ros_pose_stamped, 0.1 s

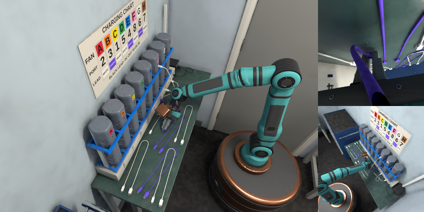R 643 301 799, 5 71 -71, -100 7 0, 7. Camera 308 947 1833, 33 -57 -75, -87 -50 0
pose: {position: {x: 0.6432, y: 0.3006, z: 0.7994}, orientation: {x: -0.629, y: 0.676, z: 0.261, w: 0.282}}
gripper: {position: 0.0068}

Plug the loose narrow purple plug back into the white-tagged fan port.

pose: {position: {x: 0.6388, y: 0.2994, z: 0.8076}, orientation: {x: -0.662, y: 0.656, z: 0.256, w: 0.256}}
gripper: {position: 0.0000}
